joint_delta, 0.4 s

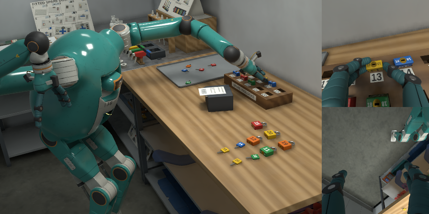R joints 127 146 -68 128 122 -115 -72, 202 -464 254, 0 0 -100, 0 100 0, 126, tips 0 -75 146, 12 74 147, -12 74 147. L joints 109 62 -92 74 -131 74 -7, 728 402 70, 50 57 -65, 60 -77 -21, 28, tips 0 24 145, 12 -18 145, -12 -25 147. Torso joints 387. Base. Camera 1010 -1365 818, -38 81 -45, 92 39 -8

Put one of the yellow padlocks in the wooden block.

L499499500499500500500507t500504500i500495500m500496500 B500500500
